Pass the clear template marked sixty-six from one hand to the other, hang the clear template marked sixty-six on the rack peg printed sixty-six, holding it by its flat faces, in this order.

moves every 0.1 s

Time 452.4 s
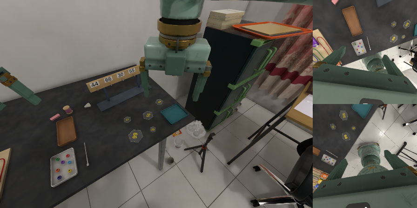C546 R509554305500600500599500489110e578505285 L400568309517598507598483504110e366520238

L512540507500506496500e490549515
L521537511500509497500e495546524
L529533514500512498500e500540532
L534527516501514501500e504535536
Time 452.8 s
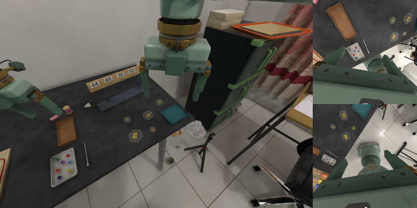C546 R509554305500600500599500488110e578505285 L407584314523597504597477492110e363540248

L536522516502515503500e508525538
L537515516504515504500e513516539
L535510516505515506500e514510537
L531506514505514507500e514504533
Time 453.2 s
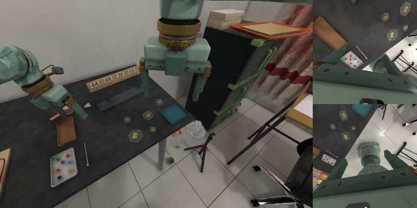C546 R508554305500600500599500489110e578505285 L421592320519598503594482472110e368548264

L526502512505512507500e513499528
R500500499 L521501510504510507500e513497525
L516500508504508506500e511497519
L511499506503506504500e508496513
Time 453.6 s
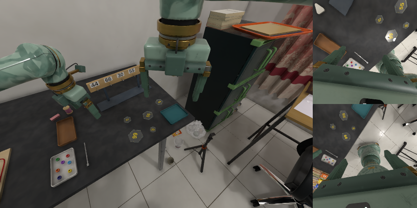C546 R508554305500600500599500488110e578505285 L432593326509599507589495455110e374547275

L506498503502504502500e504496507
L503499501
hold
hold
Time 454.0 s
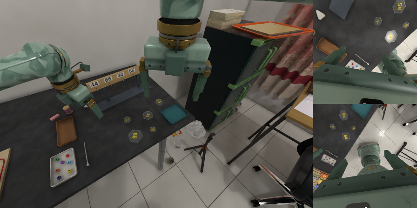C546 R508554305500600500599500488110e578505285 L434593327507599508587498451110e375546277

L500499499
hold
hold
R495510502500498500472
R490521504500495500500
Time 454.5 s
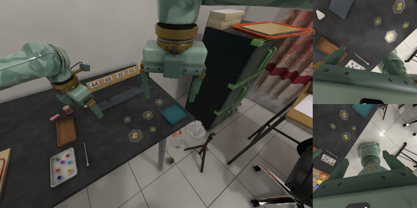C546 R507557306500600500600500491086e577506286 L433593327507599508587498452110e375546277

R484534507500492500500
R480542510500490500500
R478547511500489500500
R477548511501489500500
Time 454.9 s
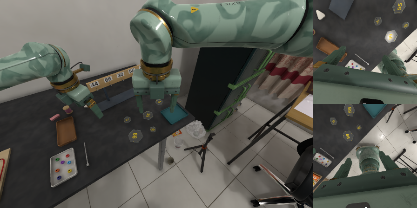C546 R498575310500600499600500505082e570515292 L433593327507599508587498452110e375546277

R477548510501489500500
R477549511501488501500
R477549511500488501500
R477549511500489500500
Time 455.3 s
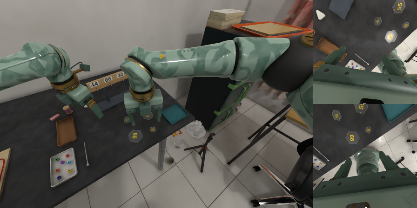C546 R488596315500600499597500522082e559528296 L433593327507599508587498452110e375546277

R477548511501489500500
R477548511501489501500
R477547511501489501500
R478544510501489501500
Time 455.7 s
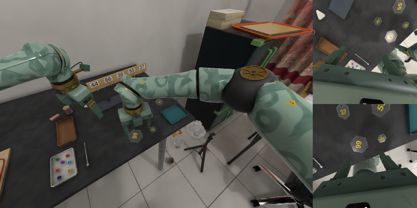C546 R478617320500600499593500538082e546541296 L433593327507599508587498452110e375546277

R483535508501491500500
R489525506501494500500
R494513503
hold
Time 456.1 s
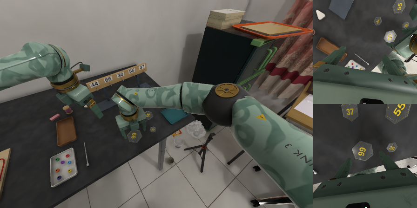C546 R474626322501600499589500545082e537550294 L433593327507599508587498452110e375546277

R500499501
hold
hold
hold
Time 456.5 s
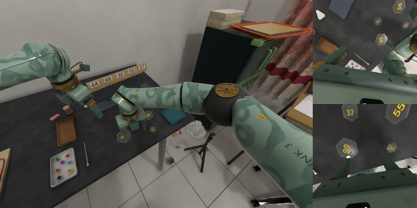C546 R474626322500600500590500545082e537550294 L433593327507599508587498452110e375546277

hold
hold
R496499499503500501500 L494497504500500500460
R490497498506501503500 L487494510500500501460
